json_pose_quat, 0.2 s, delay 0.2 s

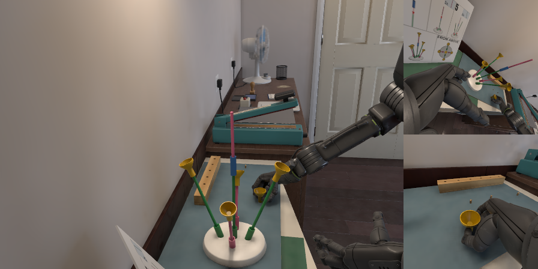R 401 -394 -25, 52 28 -81, 46 -89 -1, 4, tips 15 26 91, 15 47 92, 6 38 54, -8 35 49, -18 34 44. L 397 50 191, -22 -96 -15, -88 13 45, 81, tips 13 10 103, 18 -89 104, 3 -90 105, -11 -90 102, -24 -88 86. Base. Camera 678 455 533, -12 -93 -36, -99 15 -5
{"right": {"position": [0.401, -0.394, -0.025], "rotation": [0.076, -0.924, -0.225, -0.300], "gripper": 0.004, "thumb": [0.015, 0.026, 0.091], "index": [0.015, 0.047, 0.092], "middle": [0.006, 0.038, 0.054], "ring": [-0.008, 0.035, 0.049], "little": [-0.018, 0.034, 0.044]}, "left": {"position": [0.397, 0.050, 0.191], "rotation": [0.591, 0.598, -0.466, 0.276], "gripper": 0.081, "thumb": [0.013, 0.010, 0.103], "index": [0.018, -0.089, 0.104], "middle": [0.003, -0.090, 0.105], "ring": [-0.011, -0.090, 0.102], "little": [-0.024, -0.088, 0.086]}, "base": [0.000, 0.000, 0.000]}

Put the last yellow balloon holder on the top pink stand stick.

{"right": {"position": [0.401, -0.394, -0.016], "gripper": 0.001, "thumb": [0.015, 0.030, 0.089], "index": [0.016, 0.043, 0.090], "ring": [-0.008, 0.034, 0.049]}}
